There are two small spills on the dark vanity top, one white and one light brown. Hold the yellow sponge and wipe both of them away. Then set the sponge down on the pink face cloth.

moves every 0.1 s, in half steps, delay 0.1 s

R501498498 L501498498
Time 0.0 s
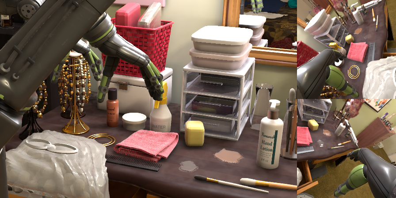C519 R492577475500600499595501532096t515488623i521606624m504606625r487607622l472604602e493504398 L453588548500600500406500467096t515512623i521394624m504394625r487393622l472396602e354531539

hold
L504500501499500498500
L509504505497500495500e501520511
L516510509495500494500e506536523
L525516514494500492500e510546530
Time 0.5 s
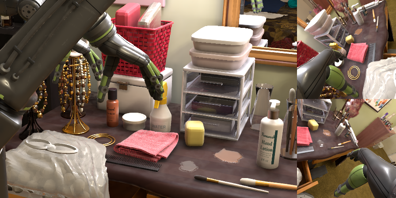C519 R492577475500600499595501532096t515488623i521606624m504606625r487607622l472604602e493504398 L454589549502600498406501467096t515512623i521394624m504394625r487393622l472396602e354533540

L532522518492500491500e519550535
L541528516492502491500e523560540
L550534513493504489500e536564542
L562538508494506492500e545566547
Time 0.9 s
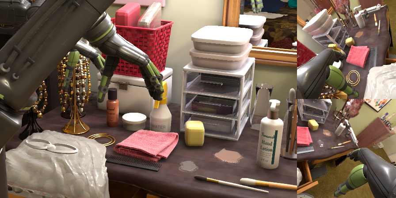C519 R492577475500600499595501532096t515488623i521606624m504606625r487607622l472604602e493504398 L461594552508599492406505467096t515512623i521394624m504394625r487393622l472396602e358544548

L573540501497508495500e560562549
L583540495501510496500e576552548
L586542490505514497500e583542544
L590536485511516499500e594532536
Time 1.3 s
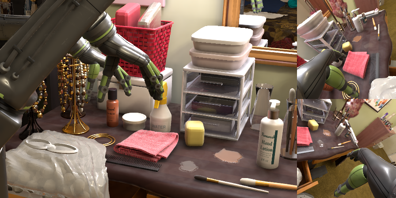C519 R492577475500600499595501532096t515488623i521606624m504606625r487607622l472604602e493504398 L477604553511599489404508473096t515512623i521394624m504394625r487393622l472396602e372558558

Re501500504 L591530481516516501500e600516530
L589522481522518502500e601500524
Re498498506 L592512486530518503500e608482517
L582508491534516504500e598470506
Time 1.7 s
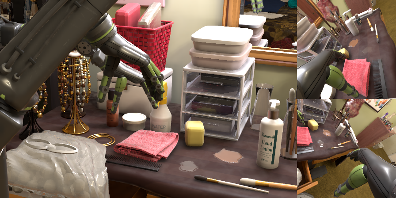C519 R492577475500600499595501532096t515488623i521606624m504606625r487607622l472604602e493504398 L496611550510600498401509486096t515512623i521394624m504394625r487393622l472396602e393562565

L570498498537514503500e584464500
L560488503537514503500e573458494
L552482509535510502500e564454490
L544476513533508501500e554456487
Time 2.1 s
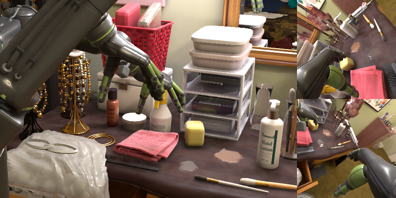C519 R492577475499600499595501532096t515488623i521606624m504606625r487607622l472604602e493504398 L511612550508598520400508499096t515512623i521394624m504394625r487393622l472396602e413554565

L536476513529506500500e541462487
L526476510523504499500e531468488
L517482507517504499500e519478491
L509488505e510488495
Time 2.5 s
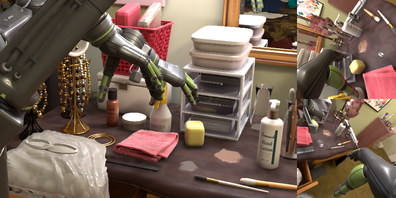C519 R492577475500600499595501532096t515488623i521606624m504606625r487607622l472604602e493503398 L521607555509590543400506507096t515512623i521394624m504394625r487393622l472396602e423545562

L502494501504500501500
hold
hold
hold
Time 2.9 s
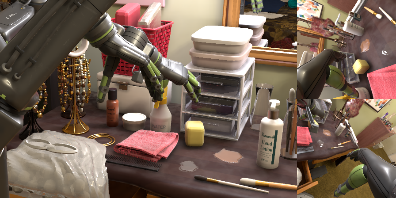C519 R492577475500600499595501532096t515488623i521606624m504606625r487607622l472604602e493504398 L522606556509588546401506508096t515512623i521394624m504394625r487393622l472396602e424543561

hold
L499496498
L497494495
hold
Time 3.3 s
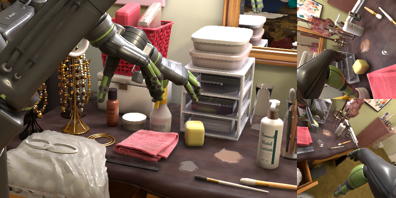C519 R492577475500600499595501532096t515488623i521606624m504606625r487607622l472604602e493504398 L522606556509588546401506508096t515512623i521394624m504394625r487393622l472396602e424543561

hold
hold
L512512503t500490501i500510501m500511500r500511500l500508504
L526528510t500489501i500512501m500512500r500512500l500509505
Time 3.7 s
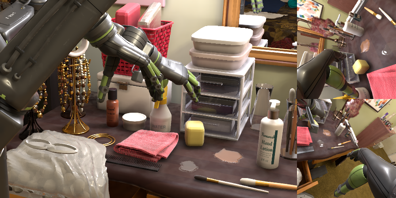C519 R492577475499600499595501532096t515488623i521606624m504606625r487607622l472604602e493504398 L522605555509588546401506508096t515512623i521394624m504394625r487393622l472396602e424543561

L536540513t500493501i500512501m500512500r500512500
L540542514t500495500i500504500m500505500r500505500l500502501
L539544516t500496500m500501500r500503500l501503501
L537544515t500491501i500502500m500501500
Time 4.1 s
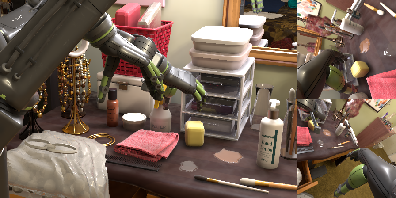C519 R492577475500600499595501532096t515488623i521606624m504606625r487607622l472604602e493504398 L529614558509588546400505508080t515502624i521408626m504407625r488406622l472404607e431546559

L535544517t500499500i500500499
L531544515t500495500i500503500m500503500e535522487
L520544516t500502499i500499500m500501500e528522490
L512542516501500498500e519522493
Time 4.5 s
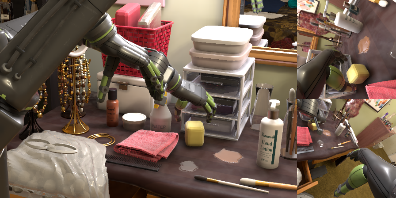C519 R492577475500600499595501532096t515488623i521606624m504606625r487607622l472604602e493503398 L537624562509588546400505508073t515497625i521409625m504408625r488408622l473407607e440551557

L506542516t500503500i500499500
L502540515
L500536513
L502528509
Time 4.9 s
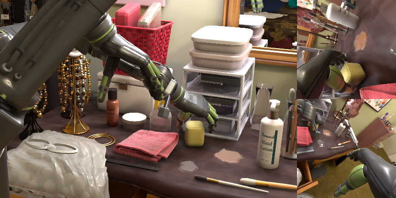C519 R492577475500600499595501532096t515488623i521606624m504606625r487607622l472604602e493504398 L539634566509588546401506508075t515498624i521408625m504409625r488408622l473407607e443556556

L501514504
L498502499
hold
Lt500495500i500506500m500506500r500506500l500509502
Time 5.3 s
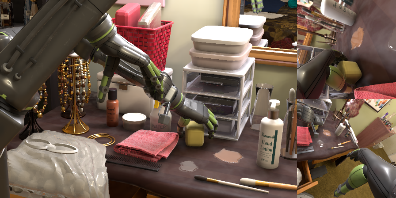C519 R492577475499600499595501532096t515488623i521606624m504606625r487607622l472604602e493504398 L539638568509588547401506509075t515498625i521408625m504409625r488408622l473407607e444559555

Lt500489500i500512500m500512500r500512500l500517502
Lt500489500i500512500m500512500r500512500
Lt500489500i500511500m500512500r500512500l500511500
Lt500490500i500512500m500512500r500512500l500503500
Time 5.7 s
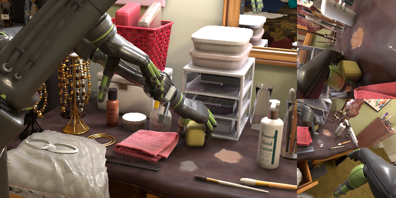C519 R492577475500600499595501532096t515488623i521606624m504606625r487607622l472604602e493504398 L539638568509588547401506509056t515490625i521419625m504419625r488418622l473422610e444559555

Lt500490500i500510500m500505500r500507500l500504500
Lt500490500i500506500m500506500r500505500l500503500
Lt500498499m500502499r500507500l500507500
Lt500493499i500505499m500505499r500508500l500507500
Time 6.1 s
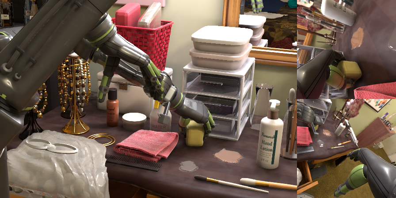C519 R492577475499600499595501532096t515488623i521606624m504606625r487607622l472604602e493504398 L539638568509588547401506509039t515482625i521428626m504427626r488427622l473427609e444559555

Lt500492498i500507499m500505499r500508500l500506500
hold
hold
Lt500493499i500504499m500503500r500503499l500502500
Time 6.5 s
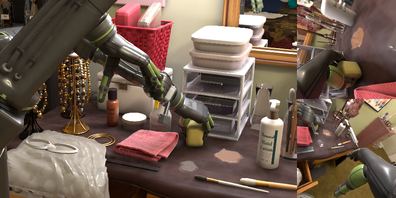C519 R492577475499600499595501532096t515488623i521606624m504606625r487607622l472604602e493504398 L539638568509588547401506509033t516479624i521432625m504432625r487434622l473434610e444559555

Lr500503499
Li500504499r500504499
L499494496t500493499m500503499l500501500
L500484485
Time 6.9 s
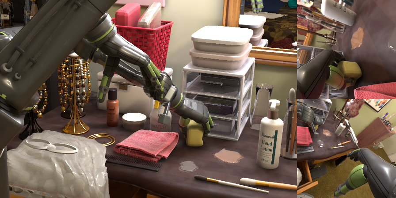C519 R492577475499600499595501532096t515488623i521606624m504606625r487607622l472604602e493504398 L539638568509588547401506509030t516479624i521433625m504433625r487436622l473436610e444559555

L504474474i500504499l500501500
L519472466i500504500m500502500
L534480462t499495499i500503500
L555490462r500503500l500501500
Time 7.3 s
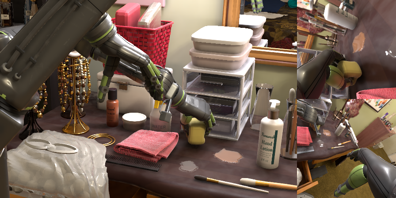C519 R492577475500600499595501532096t515488623i521606624m504606625r487607622l472604602e493504398 L540635565509588546401506508028t516478624i521434625m504434625r487437622l473437609e445557554

L568500462t499496500e569504452
L565502463t499497500l500501500
L551500469i500502500l500501500
L526498483r501503499
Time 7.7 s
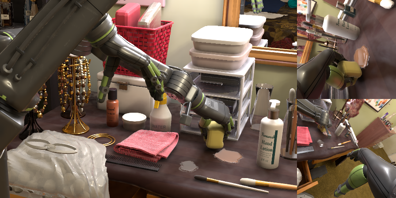C519 R492577475499600499595501532096t515488623i521606624m504606625r487607622l472604602e493504398 L554634556509588546401506508029t516479624i521435625m504435625r487438622l473438609e457558545

Lt500497500l500501500
L498496499
hold
L499498498r500502500l500501500
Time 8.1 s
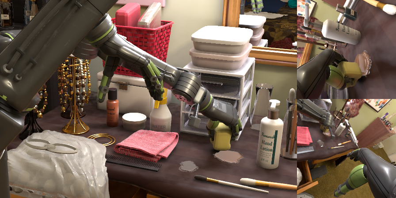C519 R492577475500600499595501532096t515488623i521606624m504606625r487607622l472604602e492504398 L558634554509588547401506508030t516480625i521435626m504435625r488439622l472439609e460559543

L499510498
L499526498
L509526498
L524510497
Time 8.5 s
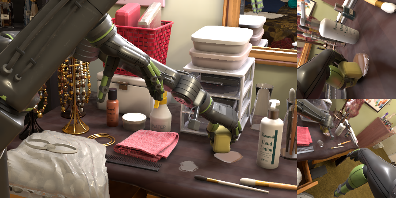C519 R492577475500600499595501532096t515488623i521606624m504606625r487607622l472604602e492504398 L558637554509588547401506509030t516480625i521435626m504435625r488440622l472440609e461561542

L537500494
L545496495500500500500m500501500
L545498495
L542498494
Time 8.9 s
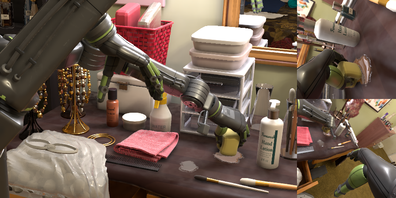C519 R492577475500600499595501532096t515488623i521606624m504606625r487607622l472604602e492504398 L565639554509588546401506508030t515480625i521435626m504436625r488440622l472440609e467566535

L527490493m500501500
L512476493
L497474482501500496500r500502499e496476507
R497498497 L485484460501500490500i500502500
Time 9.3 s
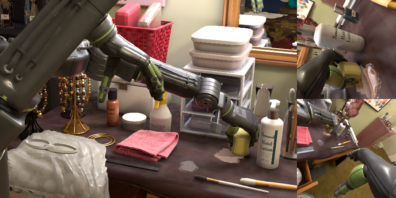C519 R492577475499600499595501532096t515488623i521606624m504606625r487607622l472604602e492504398 L572637553509588547401506508029t516480625i521435626m504436625r488440622l472440609e472569528

L482502461499500489500l500501500
L490520478m500501500
L489520495499500502500t499495499r500502500
L482508499500500508500
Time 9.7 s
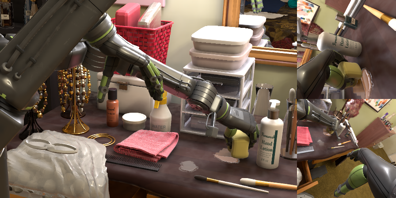C519 R492577475500600499595501532096t515488623i521606624m504606625r487607622l472604602e492503398 L570638547514588546401511508029t516480625i521436626m504436625r487441622l472440609e470565532

L469498499502500509500m500502499
L459496498m500502500
L452498500
L451498502
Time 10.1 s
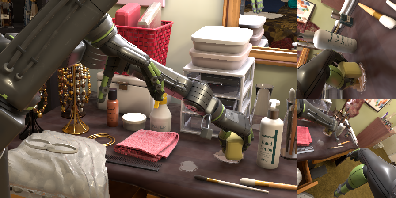C519 R492577475499600499595501532096t515488623i521606624m504606625r487607622l472604602e493503398 L564639547510588547401507509027t515478624i521436626m504437625r487441622l472441609e467563536

L458498502
L465498500499500502500i500503499
L478490498
L491478495
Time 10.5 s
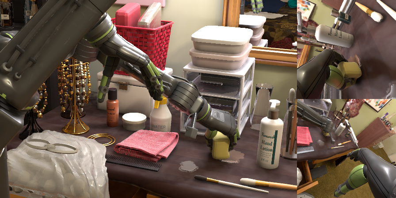C519 R492577475500600499595501532096t515488623i521606624m504606625r487607622l472604602e493503398 L555639548510588546401507509027t515478624i521436626m504437626r487441622l472441609e460561543

L517474484500500494500
L546480472498500485500
L561490464500500479500
L558496467500500479500
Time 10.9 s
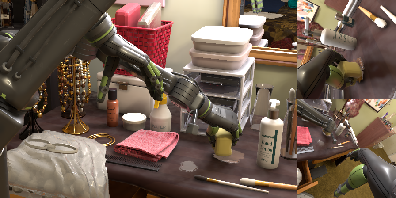C519 R492577475500600499595501532096t515488623i521606624m504606625r487607622l472604602e493503398 L559635545514588546401511509027t515478624i521437625m504437626r487442622l472441609e461560542

L538508476500500485500
L515524490
L492524498501500502500t500496500
L475510499501500511500
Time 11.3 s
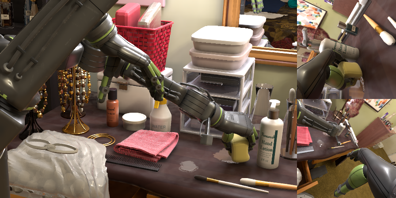C519 R492577475499600499595501532096t515488623i521606624m504606625r487607622l472604602e493503398 L568636540523586546403521509027t515478624i521437625m504437626r487442622l472441609e466567537

L463498499501500519500
L454496501501500523500r500502500l500501500e495468509
L452498500501500517500e489472516
L456498500500500508500
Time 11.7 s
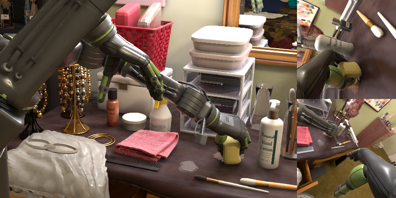C519 R492577475500600499595501532096t515488623i521606624m504606625r487607622l472604602e492503398 L561639541513588546401510509026t516478625i521436626m504437626r487442622l472441609e464563539

L468498501
L484498497
hold
hold
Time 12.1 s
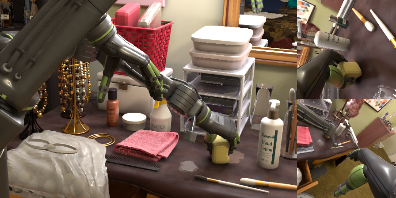C519 R492577475500600499595501532096t515488623i521606624m504606625r487607622l472604602e492504398 L555639541510588546401506509026t516478625i521436626m504437626r487442622l472441609e461561542

L499494498t499496500
L497484497
L495472496t499496499m500502499
L488470490t500495499i500503500r500503499l500501500
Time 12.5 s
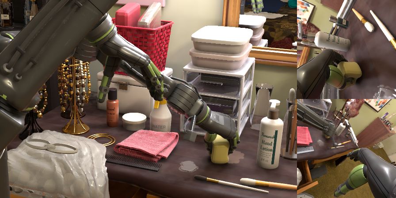C519 R492577475499600499595501532096t515488623i521606624m504606625r487607622l472604602e493504398 L554638541509588546401506509026t516478625i521436626m504437626r487442622l472441609e461560542

L479478481
L463488470m500502500
L451496460e483488514
L443500454
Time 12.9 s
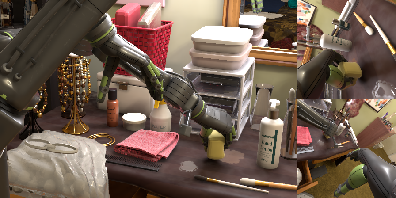C519 R492577475499600499595501532096t515488623i521606624m504606625r487607622l472604602e492504398 L550634537509588546401506509025t516477625i521437626m504438625r487443622l472442609e458557545

L441500451
L448500457l500501500
L460504467i500503499
L479518481
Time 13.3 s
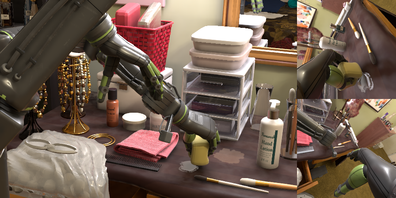C519 R492577475499600499595501532096t515488623i521606624m504606625r487607622l472604602e493504398 L538634528510588546401506509025t516477625i521437626m504438626r487444622l472443609e454556548

L492528493
L486522498
L473506498e489498507
L465498500
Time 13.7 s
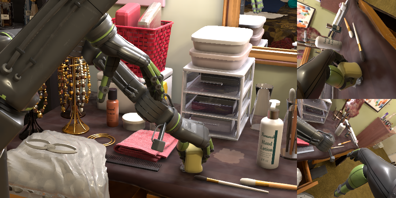C519 R492577475499600499595501532096t515488623i521606624m504606625r487607622l472604602e493504398 L534639526509588546401506509024t516477625i521438626m504439626r487444622l472443609e453559549

L465496500
L477486499t499495499
L493478502
L517478511
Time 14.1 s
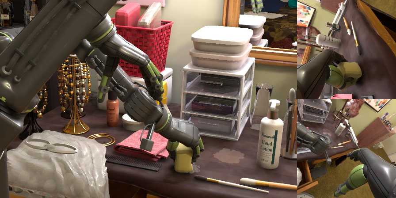C519 R492577475499600499595501532096t515488623i521606624m504606625r487607622l472604602e492504398 L528638526509588546401506509024t516477625i521438626m504439626r487444622l472443609e449558552

L534486520
L535496523
L528502519e513498491
L516512511
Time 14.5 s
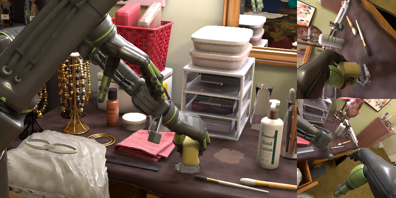C519 R492577475499600499595501532096t515488623i521606624m504606625r487607622l472604602e492504398 L534635530509588546401506508023t516477625i521438626m504439626r487444622l472443609e450557551

L504518501
L484516497
L473502498
L466498500
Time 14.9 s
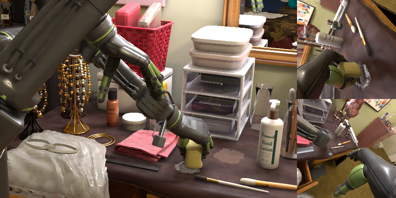C519 R492577475500600499595501532096t515488623i521606624m504606625r487607622l472604602e493504398 L535639532509588546401506509023t515477625i521438626m504439626r487444622l472443609e451558551

L466498500
L480500498
L492500498
hold
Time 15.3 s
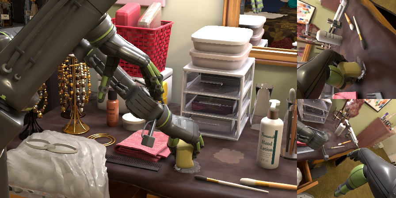C519 R492577475500600499595501532096t515488623i521606624m504606625r487607622l472604602e493504398 L529639532509588546401506509023t516476625i521438626m504439626r487444622l472443609e447558553

hold
hold
hold
hold
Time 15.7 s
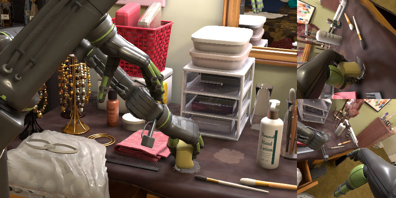C519 R492577475499600499595501532096t515488623i521606624m504606625r487607622l472604602e493504398 L529639532509588546401506509023t516476625i521438626m504439626r487444622l472443609e447558553

L497484497
L495472494
L494470486
L491478474
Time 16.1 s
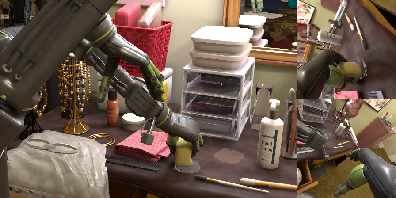C519 R492577475499600499595501532096t515488623i521606624m504606625r487607622l472604602e493504398 L528636532509588546401506509023t516476625i521438626m504439626r487444622l472443609e446557554

L486490464e511492493
L482502461
L487518475
L495528490
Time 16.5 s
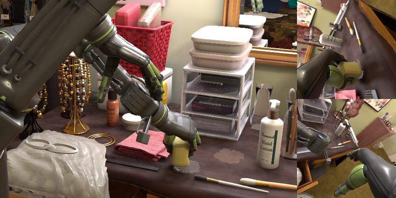C519 R492577475499600499595501532096t515488623i521606624m504606625r487607622l472604602e493504398 L526634526509588546401506509023t516476625i521438626m504439626r487444622l472443609e447556553

L502522499
L513506498
L525498495
L535498496
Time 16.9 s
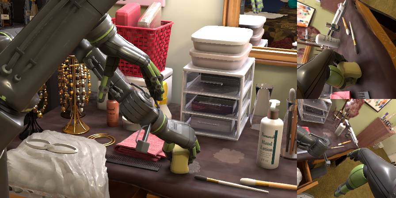C519 R492577475500600499595501532096t515488623i521606624m504606625r487607622l472604602e492504398 L526639525509588546401506509023t515476625i521438625m504439626r487444622l472443609e449559552

L541498496
L543498496501500498500e530496478
L537496496e527498479
L528496496
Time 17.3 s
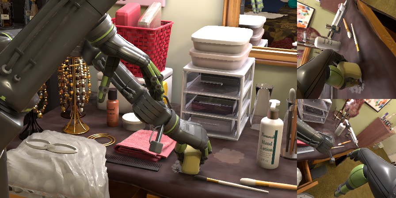C519 R492577475500600499595501532096t515488623i521606624m504606625r487607622l472604602e493504398 L533639524509588546401505508023t515477625i521439625m504439626r487444622l472443609e455559548

L513498498
hold
hold
hold
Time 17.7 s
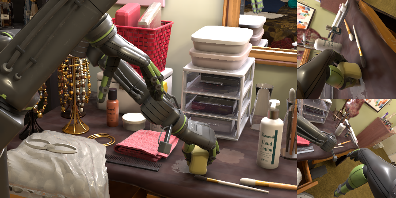C519 R492577475499600499595501532096t515488623i521606624m504606625r487607622l472604602e493504398 L538639524509588546401506508023t515477625i521439625m504439626r487444622l472443609e457559546

hold
hold
hold
L500500500
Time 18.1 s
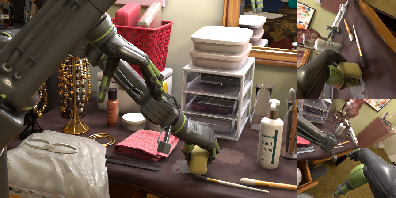C519 R492577475500600499595501532096t515488623i521606624m504606625r487607622l472604602e493503398 L538639524509588546401506508023t515477625i521439625m504439626r487444622l472443609e457559546

hold
hold
hold
hold
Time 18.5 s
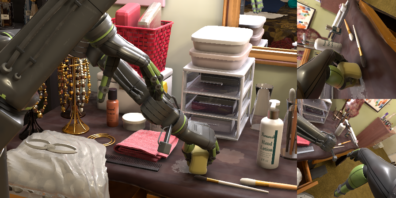C519 R492577475500600499595501532096t515488623i521606624m504606625r487607622l472604602e493503398 L538639524510588546401506508023t515477625i521439625m504439626r487444622l472443609e457559546

hold
hold
hold
L499480498
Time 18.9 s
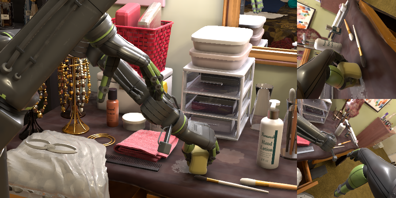C519 R492577475499600499595501532096t515488623i521606624m504606625r487607622l472604602e493503398 L538639524509588546401506508023t515477625i521439625m504439626r487444622l472443609e457559546

L496462499
L493450502
L486448506
L474456517500498500500e475472515
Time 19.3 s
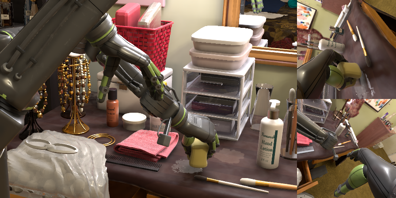C519 R492577475499600499595501532096t515488623i521606624m504606625r487607622l472604602e493503398 L538633525510588546401506508023t515477625i521439625m504439626r487444622l472443609e455556548

L462472530500496500500
L447484545500494500500
L433492555500494500500
L425496561502494501500e424498538
